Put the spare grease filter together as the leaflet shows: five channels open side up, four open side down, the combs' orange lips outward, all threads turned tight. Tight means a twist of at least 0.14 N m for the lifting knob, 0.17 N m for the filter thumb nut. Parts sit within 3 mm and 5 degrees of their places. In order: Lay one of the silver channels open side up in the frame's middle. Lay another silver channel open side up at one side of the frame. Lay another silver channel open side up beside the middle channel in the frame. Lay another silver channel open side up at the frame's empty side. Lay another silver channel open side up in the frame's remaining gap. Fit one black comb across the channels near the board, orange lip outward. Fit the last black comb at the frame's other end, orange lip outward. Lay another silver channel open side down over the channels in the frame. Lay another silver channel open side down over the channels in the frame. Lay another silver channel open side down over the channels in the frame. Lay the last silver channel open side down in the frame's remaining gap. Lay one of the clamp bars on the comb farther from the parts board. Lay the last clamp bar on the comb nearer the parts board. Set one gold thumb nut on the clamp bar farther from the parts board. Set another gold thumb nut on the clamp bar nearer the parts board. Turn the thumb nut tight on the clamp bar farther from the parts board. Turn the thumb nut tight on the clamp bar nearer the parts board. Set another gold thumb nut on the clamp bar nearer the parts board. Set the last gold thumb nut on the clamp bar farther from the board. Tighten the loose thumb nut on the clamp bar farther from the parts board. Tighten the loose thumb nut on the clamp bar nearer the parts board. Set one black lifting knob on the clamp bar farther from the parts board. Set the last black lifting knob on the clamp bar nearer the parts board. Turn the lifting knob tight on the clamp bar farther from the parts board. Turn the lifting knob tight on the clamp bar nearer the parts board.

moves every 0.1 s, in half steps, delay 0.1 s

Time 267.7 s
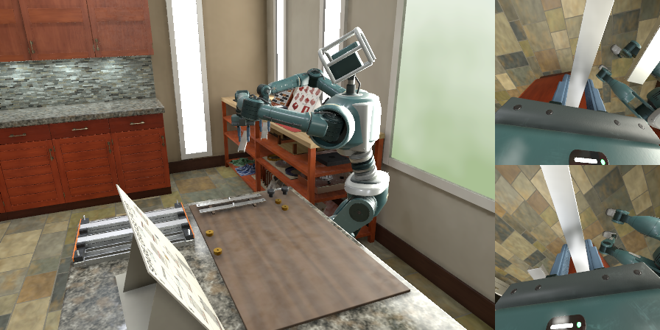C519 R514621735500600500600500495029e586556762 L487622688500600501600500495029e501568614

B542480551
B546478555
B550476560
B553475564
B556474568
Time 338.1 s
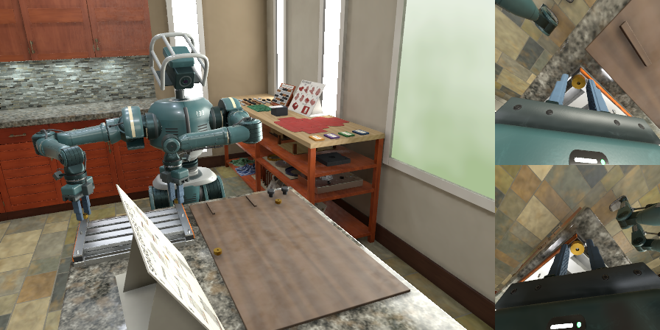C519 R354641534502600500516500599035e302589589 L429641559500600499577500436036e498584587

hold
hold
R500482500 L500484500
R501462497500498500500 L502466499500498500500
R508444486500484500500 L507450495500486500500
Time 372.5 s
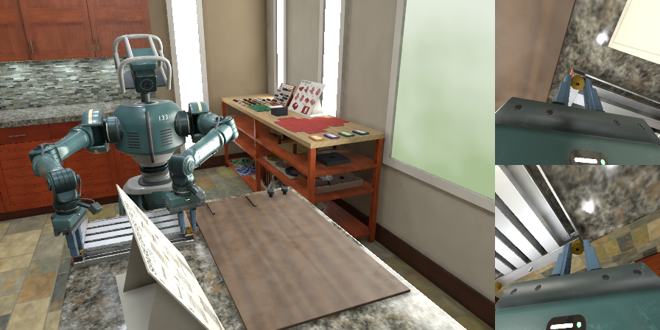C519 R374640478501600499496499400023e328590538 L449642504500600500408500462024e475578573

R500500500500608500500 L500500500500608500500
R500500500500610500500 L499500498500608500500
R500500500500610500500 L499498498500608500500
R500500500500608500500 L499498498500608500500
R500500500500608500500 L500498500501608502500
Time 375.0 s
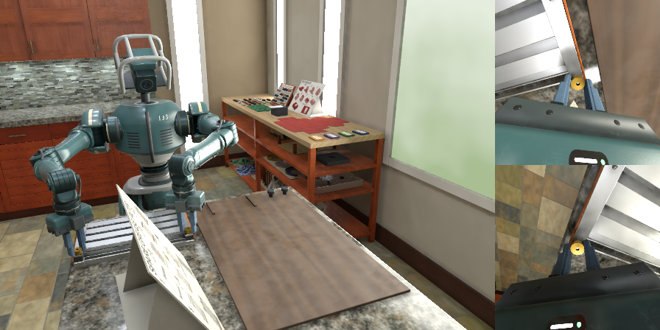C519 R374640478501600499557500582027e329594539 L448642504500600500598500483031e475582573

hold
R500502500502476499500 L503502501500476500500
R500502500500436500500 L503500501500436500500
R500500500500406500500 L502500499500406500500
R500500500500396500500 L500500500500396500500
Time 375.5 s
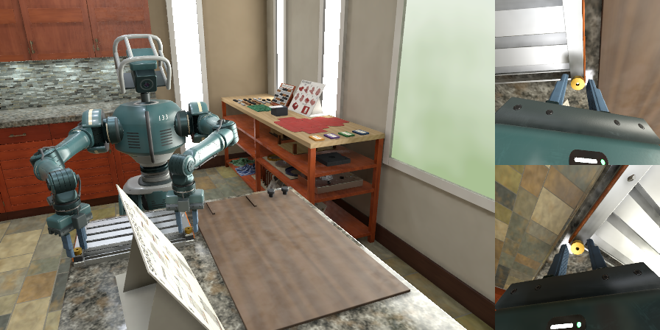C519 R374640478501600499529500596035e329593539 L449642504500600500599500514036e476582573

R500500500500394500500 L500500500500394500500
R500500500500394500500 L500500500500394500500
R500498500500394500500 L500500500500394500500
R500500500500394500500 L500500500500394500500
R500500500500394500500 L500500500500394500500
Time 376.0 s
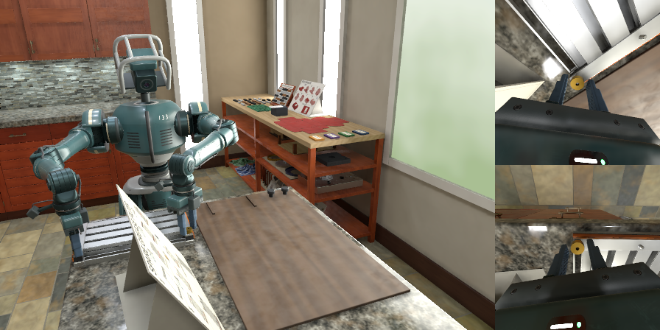C519 R374640478501600500437501577035e329592539 L449642504500600500544500590036e476581573

R500500500500394500500 L500500500500394500500
R500500500500394500500 L500500500500394500500
R500500500500394500500 L500500500500394500500
R500500500500394500500 L500500500499394498500
R500500500499396498500 L500500500499396498500
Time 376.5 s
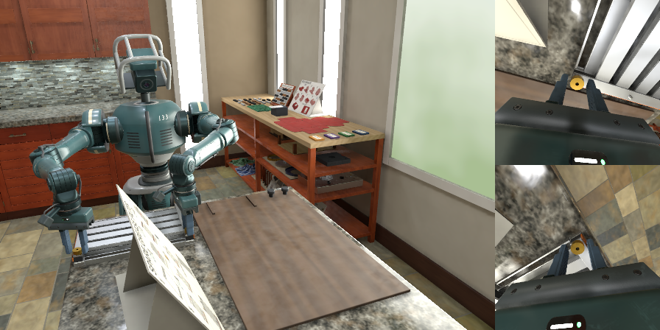C519 R374640478500600499400500490035e329591538 L449642504500600500449500586036e476581573

R500500500501396497500 L500500500500396500500
R500500500500394500500 L500498500500394500500
R500500500500394500500 L500498500500394500500
R500498500500394500500 L500500500500394500500e498490501
R500498500500394500500 L500502500500394500500
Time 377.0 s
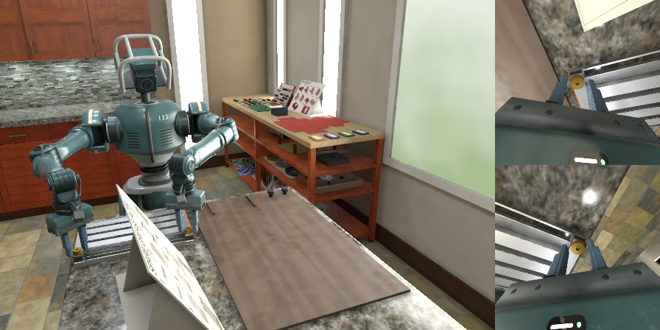C519 R374640478501600500453500412035e328591538 L449642504500600500400500506036e475580573

R502500499500394500500 L499500498500394500500
R500500500500394500500 L500500500500394500500
R500500500500394500500 L500500500500394500500
R500500500500396500500 L500500500502394499500
R500500500502396499500 L500500500502396499500
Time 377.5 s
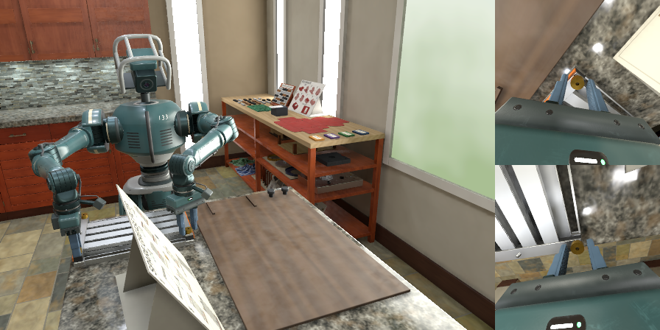C519 R374640478501600499547499412035e328590538 L449642504500600500440500420036e475578573

R500500500502418499500 L500500500499418498500
R500500500500458500500 L500500500500460500500
L500500500500490500500
L500500500
hold
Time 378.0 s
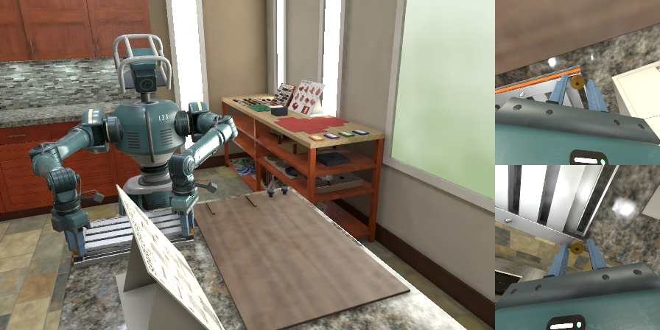C519 R374640478501600500582499443035e329589538 L448642504500600500483500401036e474578573

R500500500500500500464 L502500499500500500464
hold
L500500500
hold
hold
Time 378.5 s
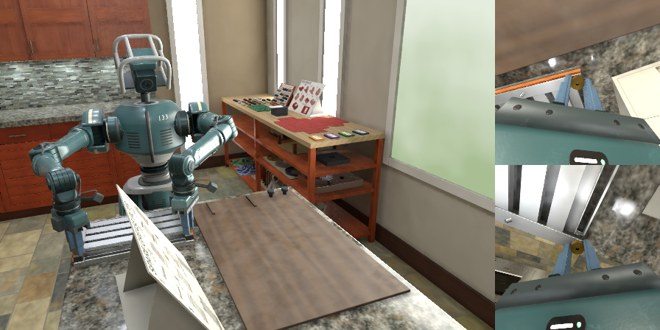C519 R374640478501600500582499443023e329589538 L449642504500600500483500401024e474578573

hold
R500500500500526500500 L500500500500524500500
R500500500500568500500 L500500500500566500500
R500500500500598500500 L498500501500596500500
R500500500500606500500 L498500501501606502500
R500500500500608500500 L498500501501606502500
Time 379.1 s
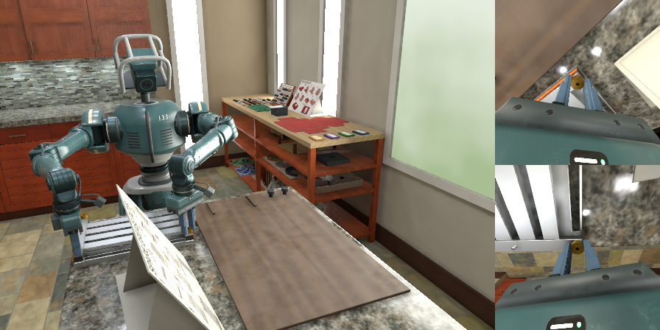C519 R374640478501600500542499409023e328590538 L449642504500600500437500423024e475578573

R500500500500610500500 L500500500501606502500
R500500500500610500500 L500500500500608500500
R500500500500608500500 L500500500500608500500
R500500500501608502500 L500500500501606502500e501500502
R500500500501610502500 L500500500501606502500
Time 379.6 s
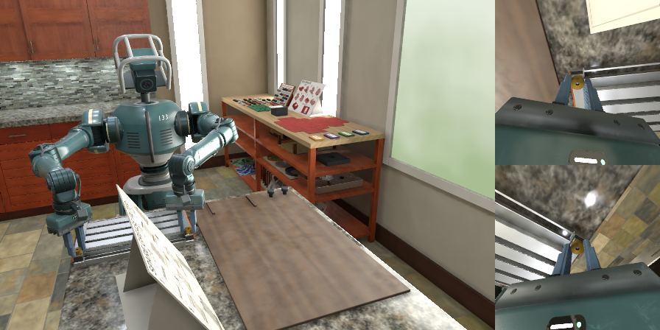C519 R374640478501600500446500416023e328590538 L449642504500600500401500511024e475580573

R500500500500610500500 L500500500500606500500
R500500500500610500500 L500500500501608502500
R500500500500608500500 L500500500501608502500
R500500500500608500500 L500500500501606502500
R500500500500610500500 L500500500501606502500
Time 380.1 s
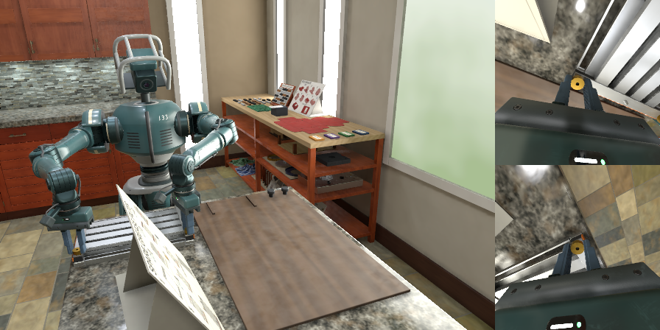C519 R374640478501600500400501501023e329591538 L449642504500600500455500589024e475581573

R500500500501610502500 L500500500501606502500
R500500500501608502500 L500500500501608502500
R500500500500608500500 L500500500500608500500
R500500500500610500500 L500500500500608500500
R500500500500610500500 L500500500500606500500
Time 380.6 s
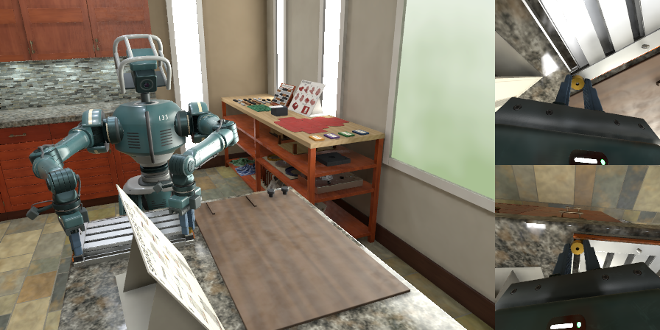C519 R374640478501600500447501585022e329592539 L449642504500600500550500587022e476582573

R500500500500610500500 L498500501500608500500
R500500500500612500500e504510499 L498500501500608500500
R500500500500590500500 L500500500500586500500
R500500500500546500500 L500500500500546500500
hold
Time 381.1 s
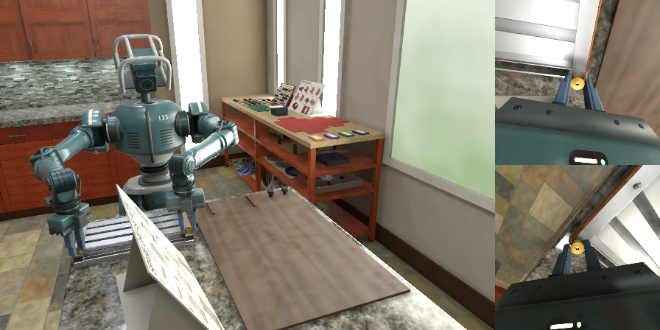C519 R374640478501600499531500595024e329593539 L449642504500600500598500520024e476583573

hold
R500500500500502500512 L500500500500502500512
hold
hold
hold
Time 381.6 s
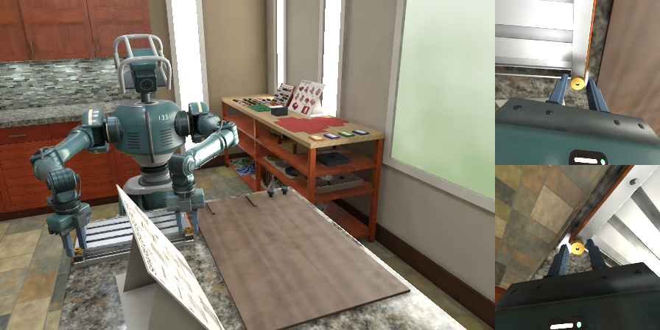C519 R374640478501600499534500594035e329593539 L449642504500600500599500517036e476583573

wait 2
R500484500 L500482500
R503466501 L501464502500498500500
R512446508500494500500 L511444511500492500500
R526440518500484500500 L524440525500482500500e532458518
R550452535501466502500 L548452546500460500500e566464539
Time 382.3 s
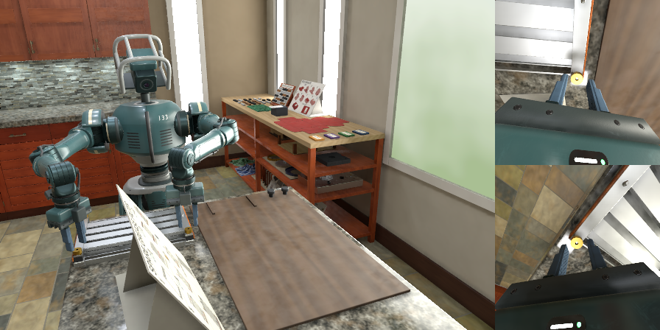C519 R374633478501600499533500595035e329590538 L449635505500600500598500519036e477579574

R571472552503448501500 L567474564502436499500e585476553
R582484558502430499500 L577488571501420502500
R583490560502420499500 L575494574501410502500
R581492561500412500500 L573494573502404499500
R581492561500408500500 L571494569502400499500
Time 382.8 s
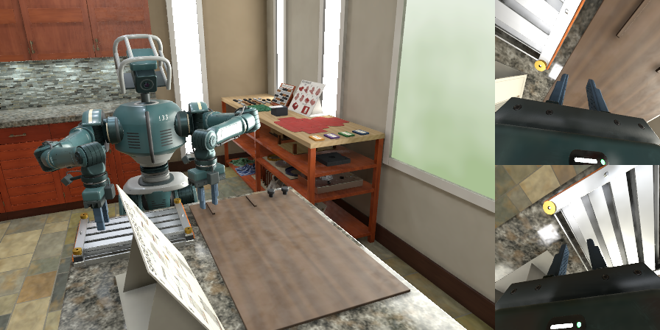C519 R392626492501600500481500598035e335588538 L466627521500600499570501571036e498573589

R580492559502406499500 L568494566502400499500
R580494559502404499500 L565494565502400499500
R582494558500404500500 L565494563500400500500
R582492558499406498500 L564494561500400500500e540498570
R583490560501410497500 L564494561502400499500e533496571
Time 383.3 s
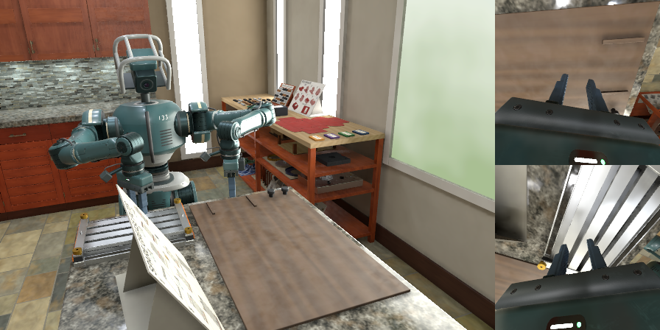C519 R414624508499600500412499547035e347586539 L484626539500600500485500599036e513573608

R581492561502416499500 L562494562502400499500
R578494558500426500500 L565494565500400500500
R574492553499440498500 L571494567500400500500
R559494542499458498500 L572494571500402500500
R539496528500474500500 L572492571502406499500
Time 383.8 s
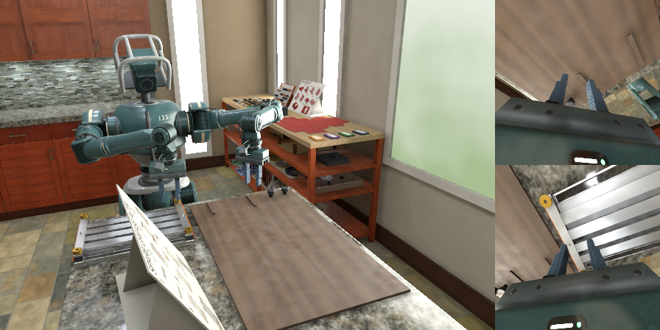C519 R435622524500600500403500477035e364583544 L501624556500600500412500547036e521574629

R518498514 L571492569502418499500
L565494565500432500500
R500500500 L552496551500452500500
L537496535502472499500
L519498516502488499500
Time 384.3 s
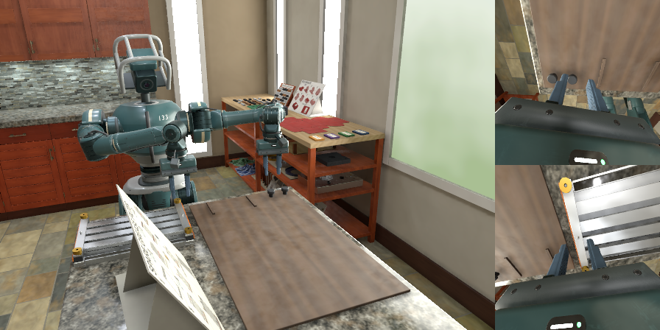C519 R440621528500600500406500466035e369582546 L519622574499600499402499479036e523580648

L506500504
L500500500
hold
L500500500500500500500 B499501501
B499503508
B500508520
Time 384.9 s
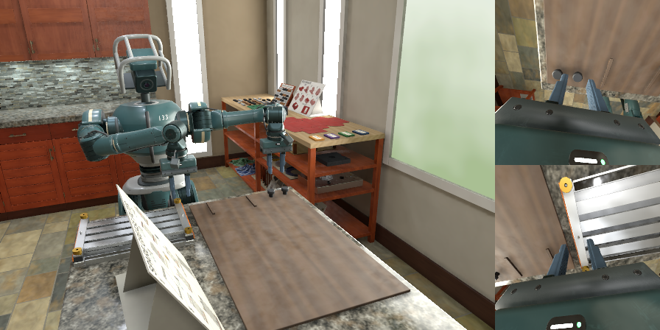C519 R441621528500600500406500466035e369582546 L522622577500600500404500474036e524581650

B500514535
L503502501 B499520548
B498525559
B498528567
B498529572
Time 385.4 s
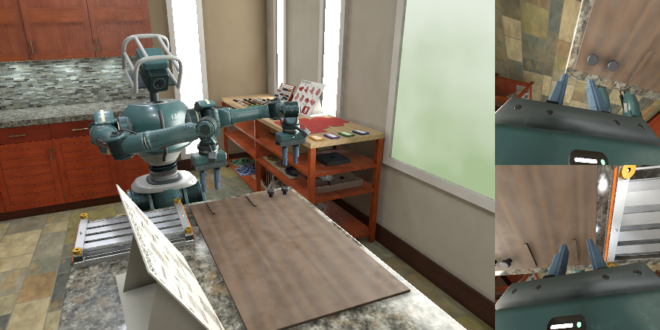C519 R468621542500600500413500451035e391582547 L540622603500600500409500458036e529581672

B498530574
B498529572
B498527568
B498524560
B498521550
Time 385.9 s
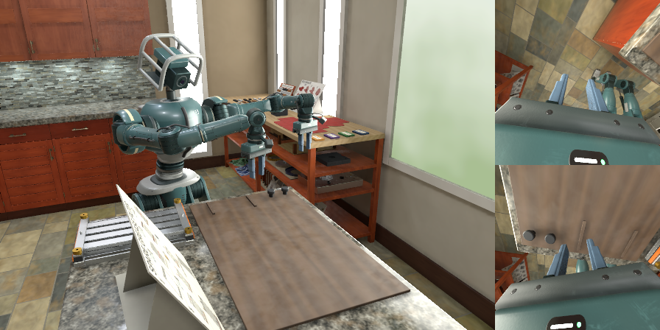C519 R506621573499600500429499429035e430582557 L559622651500600500423499436036e530581715

B499515537
B500509523
hold
hold
hold
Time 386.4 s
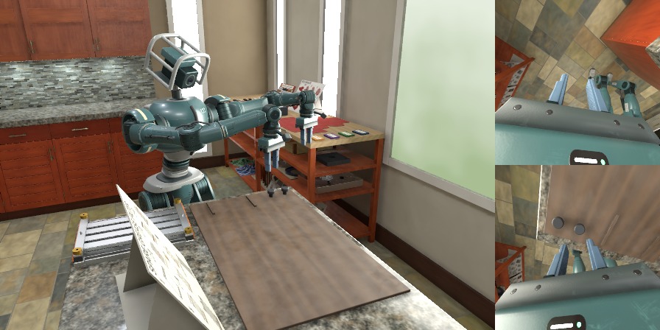C519 R518621587500600500436499423035e447582566 L563622669500600500430499429036e527581734

hold
hold
R499518496500500500508
R497536493501502497500
R495556493
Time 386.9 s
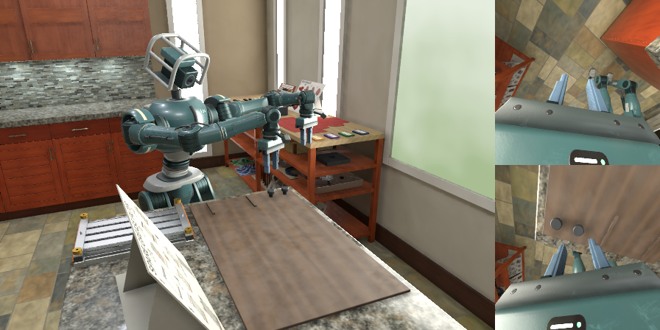C519 R517624586500600500436500423043e447583565 L563622669500600500430500429036e527581733

R495564493
R499558496
R499542498
R500522500
hold
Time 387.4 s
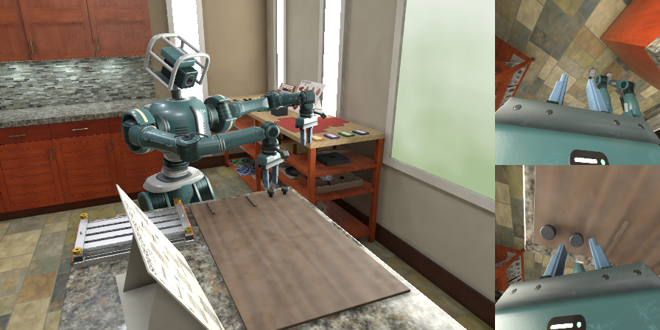C519 R517637585501600500436501424043e445591562 L563622669500600500430500429036e527581733

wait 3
R501510502
R501522504498498501500
R501530504
R501532502
R499526498
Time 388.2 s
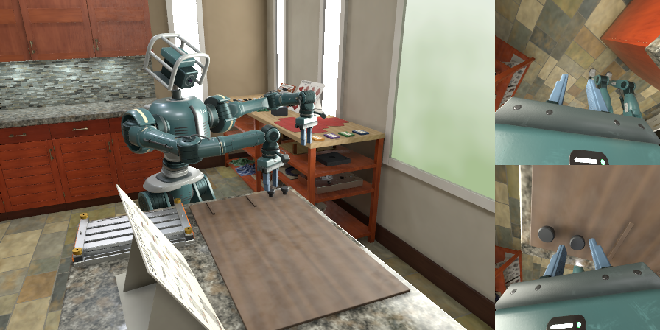C519 R517641585501600500436500423043e445593563 L563622669500600500430500429036e527581733

R499518498
R500510500
hold
hold
hold
hold
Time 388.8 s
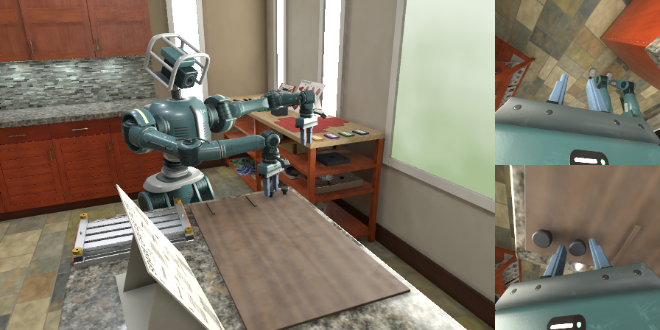C519 R517646585501600500436500423043e445595563 L563622669500600500430500429036e527581733

hold
R499500498
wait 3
R502500499500500500460
R502500499500500500460
R500500500500500500461
hold
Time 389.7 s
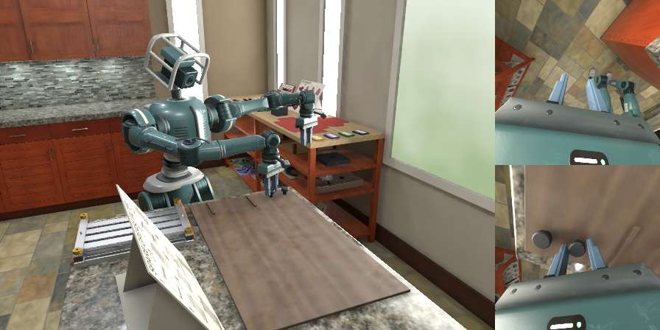C519 R517646585501600500436500423030e445595563 L563622669500600500430500429036e527581733

hold
hold
R500490500
R500472500
R493452492500494500500
R480436480500484500500
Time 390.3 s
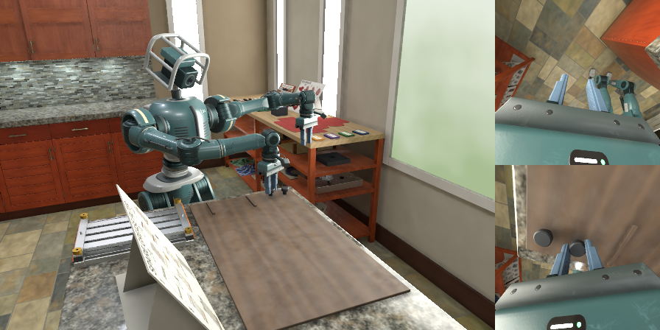C519 R517643585501600500436500423028e445594563 L563622669500600500430500429036e527581733

R457440461503462501500
R435460441503436501500
R423478429500416500500
R421486427500404500500
R423488433501398502500
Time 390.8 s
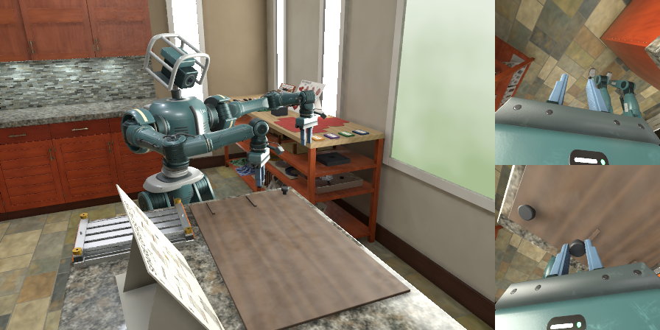C519 R504631573501600500476500403028e433589550 L563622669500600500430500429036e527581733

R428488435501396502500
R432488438501394502500
R434488440500394500500
R435490441500396500500
R435490441500396500500
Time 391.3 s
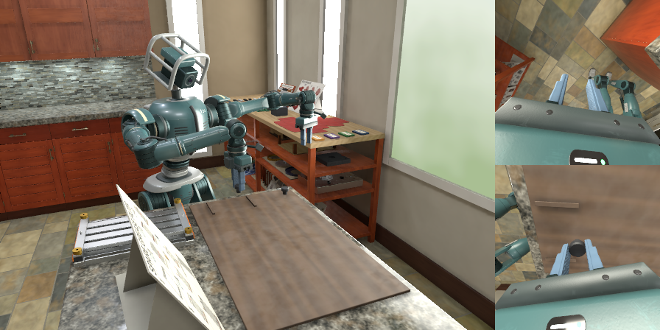C519 R485628555501600500566500425028e413588537 L563622669500600500430500429036e527581733

R432490440498394501500
R432488438498394501500
R431488437501394502500
R426488434501396502500
R422488431500402500500
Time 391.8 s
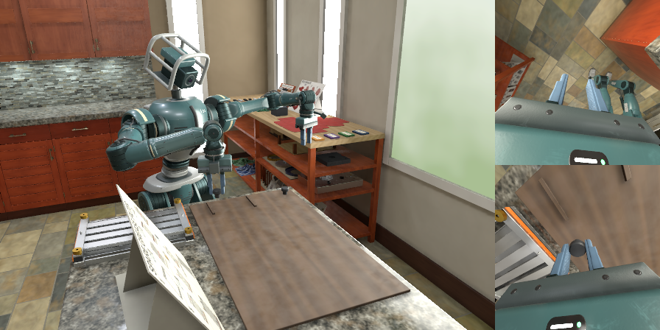C519 R467625539501600500599499513028e393587532 L563622669500600500430500429036e527581733

R422488431500412500500
R432488440500430500500
R451490455501452502500
R470494473501474502500
hold
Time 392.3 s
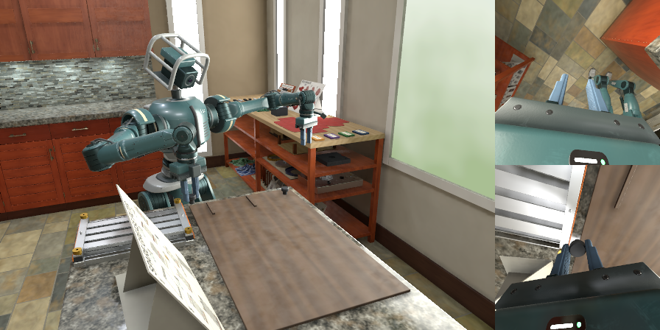C519 R449621522501600501567498575028e376586531 L563622669500600500430500429036e527581733

R497500499
hold
hold
B500498496
B500493485
B500487470
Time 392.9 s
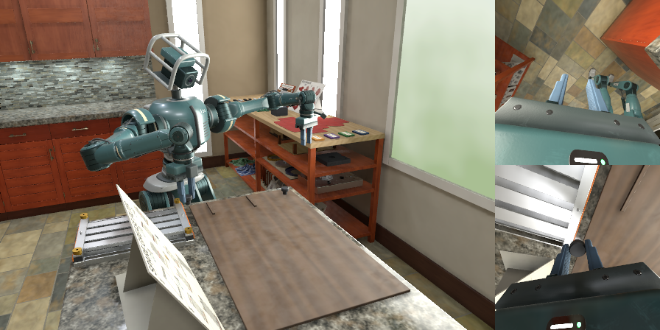C519 R447621521501600501564499577028e374586531 L563622668500600500430500429036e527581733

B499481454
B499476442
B498472434
B498471430
B498471430
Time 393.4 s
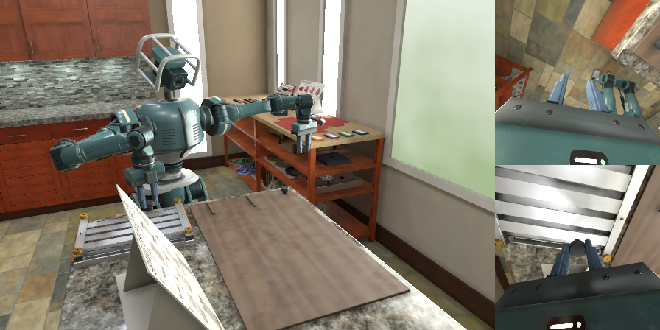C519 R414621510501600501576499564028e344586534 L554622635499600500418500442036e531581705

B498472434
B499475442
B499481453
B499487467
B500493483
